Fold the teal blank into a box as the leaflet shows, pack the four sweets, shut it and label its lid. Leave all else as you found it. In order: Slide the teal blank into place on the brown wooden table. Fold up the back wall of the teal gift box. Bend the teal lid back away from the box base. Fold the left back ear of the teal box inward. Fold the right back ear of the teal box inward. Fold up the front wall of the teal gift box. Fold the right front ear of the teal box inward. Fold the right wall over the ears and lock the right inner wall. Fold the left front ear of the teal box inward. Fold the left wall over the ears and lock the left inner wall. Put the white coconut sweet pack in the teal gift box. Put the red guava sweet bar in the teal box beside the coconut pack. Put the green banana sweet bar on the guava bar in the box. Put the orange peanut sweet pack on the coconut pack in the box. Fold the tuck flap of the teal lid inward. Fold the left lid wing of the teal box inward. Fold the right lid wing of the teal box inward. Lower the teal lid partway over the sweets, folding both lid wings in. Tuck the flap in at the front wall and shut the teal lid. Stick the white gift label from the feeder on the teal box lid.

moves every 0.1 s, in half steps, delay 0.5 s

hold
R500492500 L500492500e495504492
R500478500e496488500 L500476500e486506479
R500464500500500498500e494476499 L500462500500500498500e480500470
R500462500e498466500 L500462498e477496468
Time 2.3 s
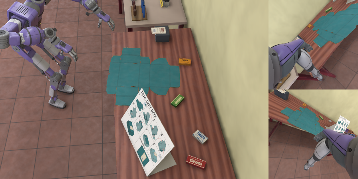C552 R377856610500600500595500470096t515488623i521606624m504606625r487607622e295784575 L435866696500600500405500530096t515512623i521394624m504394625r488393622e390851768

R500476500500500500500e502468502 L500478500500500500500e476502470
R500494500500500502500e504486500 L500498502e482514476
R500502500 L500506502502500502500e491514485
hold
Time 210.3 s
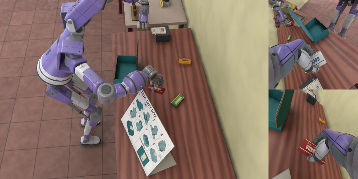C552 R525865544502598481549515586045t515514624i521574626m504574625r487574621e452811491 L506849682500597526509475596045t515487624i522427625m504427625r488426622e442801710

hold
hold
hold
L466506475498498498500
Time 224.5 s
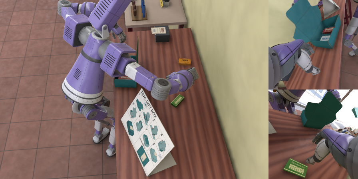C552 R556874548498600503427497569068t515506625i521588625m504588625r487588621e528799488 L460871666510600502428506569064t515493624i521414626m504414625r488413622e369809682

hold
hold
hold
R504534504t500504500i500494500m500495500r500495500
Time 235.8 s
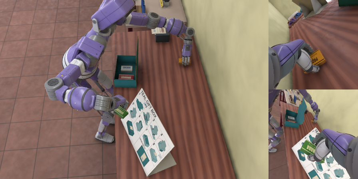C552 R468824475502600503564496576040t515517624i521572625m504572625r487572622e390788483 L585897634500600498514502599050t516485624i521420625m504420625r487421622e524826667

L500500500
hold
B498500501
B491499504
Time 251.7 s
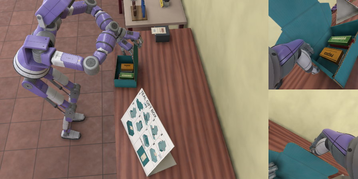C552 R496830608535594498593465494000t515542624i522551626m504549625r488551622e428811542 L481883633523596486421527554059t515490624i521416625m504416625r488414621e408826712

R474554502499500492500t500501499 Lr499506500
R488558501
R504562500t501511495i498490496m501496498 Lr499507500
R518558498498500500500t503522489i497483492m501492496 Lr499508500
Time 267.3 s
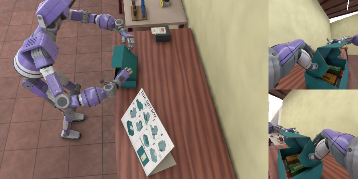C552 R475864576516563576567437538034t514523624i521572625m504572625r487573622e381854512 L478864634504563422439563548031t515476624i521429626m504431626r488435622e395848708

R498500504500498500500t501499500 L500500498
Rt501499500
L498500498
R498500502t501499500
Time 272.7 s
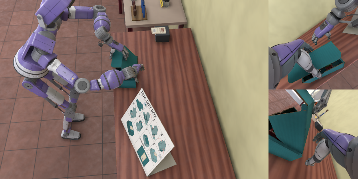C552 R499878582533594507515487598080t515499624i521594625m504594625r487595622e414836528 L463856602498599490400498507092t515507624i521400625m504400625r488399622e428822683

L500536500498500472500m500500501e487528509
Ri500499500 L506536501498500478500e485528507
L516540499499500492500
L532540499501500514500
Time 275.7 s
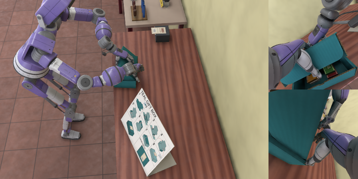C552 R500885587537593499510497599080t515499624i522594625m504594625r487595622e416838534 L473873601510599489401510507096t514509624i521397625m504396625r488397622e426829682

L490504501t500498501
L492504499500500502500r500502501
Lt500497501
L498502500t500496501m500504501r500504501
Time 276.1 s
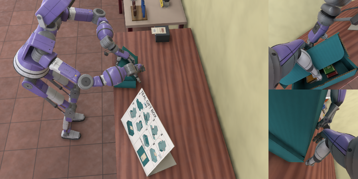C552 R501885586537593499510497599080t515499624i521594625m504594625r487595622e416837534 L474873601506599489400507507096t514512623i521394624m504393625r488394622e427828682

Lt500496501i500502501m500505501
Lr500505502
Lm500505501
R500500498 Lt500497501m500506501r500505502
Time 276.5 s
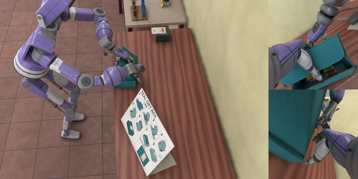C552 R501885586537593499510497599080t515499624i521594625m504594625r487595622e416837534 L473873602505599489400506507096t514513623i521393624m504390625r488392621e426828683

Li499503501r500506501
R500500498 Lt500496501m499507501
Lr500506501
hold
Lm500506501
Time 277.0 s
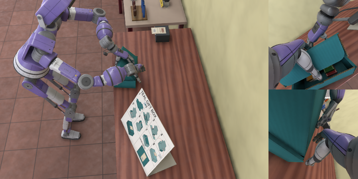C552 R501885586537593499510497599080t515499624i521594625m504594625r487595622e416837534 L473873602506599489400506507096t514511623i521393624m504391625r488392622e426828683

L498508500499500506500
L500514498501500512500t500496501r500505501
L498516498501500514500i500502501m500506501
L494514499501500514500t500495501r501506502
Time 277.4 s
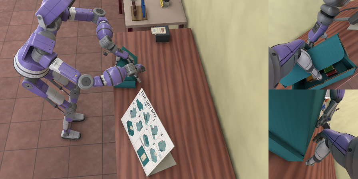C552 R501885586537593499510497599080t515499624i521594625m504594625r487595622e416837534 L473873602506599489400506507096t514510623i520394624m504393625r488394622e426828683

L490514499m500507502
L488516499
hold
L490516499t500497500i501504501
Lm500509502r500508502
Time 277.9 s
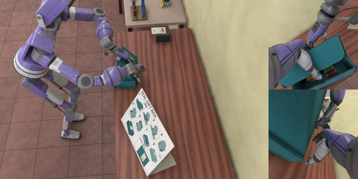C552 R501885586538593499510497599080t515499624i521594625m504594625r487595622e416837534 L473873602502599489400503507096t514510623i520394624m504392625r487394621e427828682

Lm501510502
Lr500508502
Lr500508502
Lm500510502r500509502
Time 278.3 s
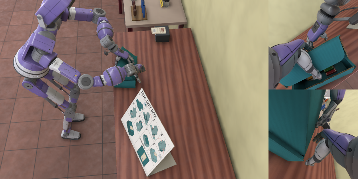C552 R501885586537593499510497599080t515499624i521594625m504594625r487595622e416837534 L472873602502599490400502507096t514509623i520393624m504391625r488393622e427828682

hold
Lm500511502
Lr500509503
Li500503501
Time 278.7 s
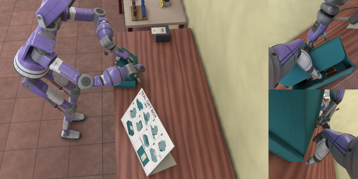C552 R501885586537593499510497599080t515499624i521594625m504594625r487595622e416837534 L472874602502599490400503507096t514508623i521394624m504392625r488394622e427828682

Lm500511502
hold
hold
Lm500511502
hold
Lm500512502r500510502
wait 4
Li500503500
hold
Li500502500
Li500501500r501509501
hold
Li500500499
Lt499498500i500499499
Li500499499
Li500498499m500512502r500509502
Lt499497501
Lt499498501i500498499r500509503
Li500497499
Li500497498r501509503
hold
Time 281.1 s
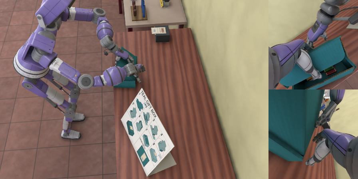C552 R501885586537593499510497599080t515499624i521594625m504594625r487595622e416837534 L472873602502599490400503507096t514508623i521395624m504393625r488395622e427828682

Lm501513501
Li501497498
hold
hold
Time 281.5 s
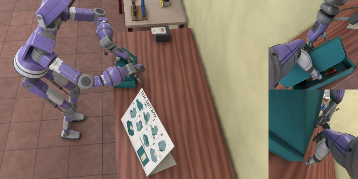C552 R501885586537593499510497599080t515499624i521594625m504594625r487595622e416837534 L472873602502599490400503507096t514510623i520393624m504393625r487394622e427828682

Lm500513502
Li500496498r500510502
hold
Li500496498
Lm500514502
Li501495497
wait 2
Li499500500
Li499501500r501510502
Li500501501
hold
Li500501500
Lm501514503
hold
Lm501515503
hold
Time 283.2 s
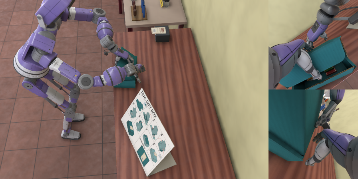C552 R501885586537593499510497599080t515499624i521594625m504594625r487595622e416837534 L472873602502599490400502507096t514510623i521393624m504393625r488394622e427828682

Li500502501m500515502
hold
hold
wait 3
Lr500510502
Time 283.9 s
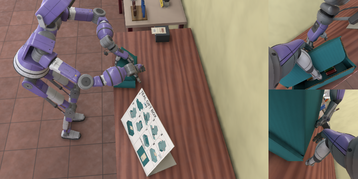C552 R501885586537593499510497599080t515499624i521594625m504594625r487595622e416837534 L472873602502599490400503507096t514510623i521394624m504393625r488395622e427828682

Lm500515501
Li500503500
hold
Li499503501
Li499506502
Li499508503
hold
Li500508502r501509502
Li500508502m501514502
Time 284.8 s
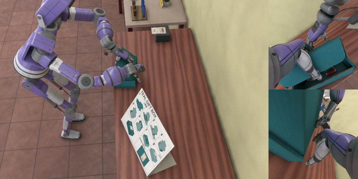C552 R501885586537593499510497599080t515499624i521594625m504594625r487595622e416837534 L472873602502599490400503507096t514511623i521395624m504394625r488395622e427828682

hold
Li500508502
Lt500495500i500509502
Li500510502
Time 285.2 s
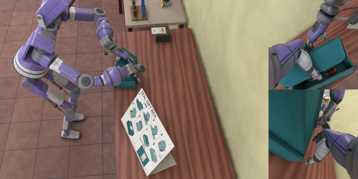C552 R501885586537593499510497599080t515499624i521594625m504594625r487595622e416837534 L472873602502599489400503507096t514511623i520396625m504394625r487395622e427828682

hold
Lt499496501i499511503r500508502
Lt499497501i499513503
Li499512503m500513502
Lr501507502
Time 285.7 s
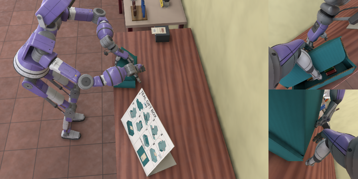C552 R501885586537593499510497599080t515499624i521594625m504594625r487595622e416837534 L472873602502599489400503507096t515509623i521396624m504394625r488396622e427828682

Lm500512502
hold
Lr501506502
hold
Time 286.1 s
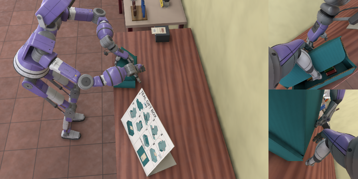C552 R501885586537593499510497599080t515499624i521594625m504594625r487595622e416837534 L472873602502599490400503507096t514510623i521397625m504394625r488395623e427828682

Lm501512501
Lm501511501
Lr500506501
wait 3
Lr501505501
Lt499495501
Li500512503m500510502
hold
hold
Lt499496501m501510501r500505501
hold
hold
Lr500504501
hold
Lm500509501
hold
hold
Lt499496501
hold
Lr501504501
Lt498496501
hold
Lt498496500
hold
hold
L492516499501500510500t499496501m500509502
hold
Lr500504501
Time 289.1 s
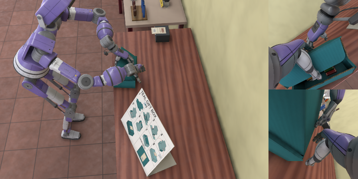C552 R501885586537593499510497599080t515499624i521594625m504594625r487595622e416837534 L472873601502599489400502507096t513510623i521396625m504394625r488395622e427828682

Lt499496501
Li499513503
Lr500504501
hold
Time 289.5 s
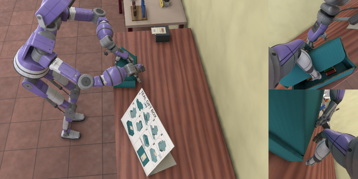C552 R501885586537593499510497599080t515499624i521594625m504594625r487595622e416837534 L472873601502599489400502506096t513509623i520396625m504394625r488395622e427828682

Lm501509501
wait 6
Lr501504502
hold
hold
hold
Lt500496501r500504501
Lm500508502
hold
hold
Lr500504500
R499488484504506504500
R496468453509514515500
R489454437512518521500
R483454444512518521500 Lm500509501
R471456461512518521500
R456454478512520521500
R441452489512520521500e467490443
